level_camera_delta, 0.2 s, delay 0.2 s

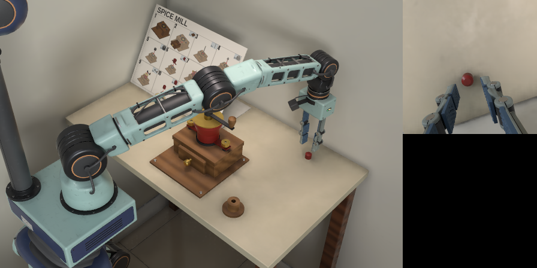R 341 1175 1316, 0 100 -2, -63 1 77, 37. Base. Camera 1240, 0 66 75, 100 0 0

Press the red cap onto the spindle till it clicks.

R501513497500500500500
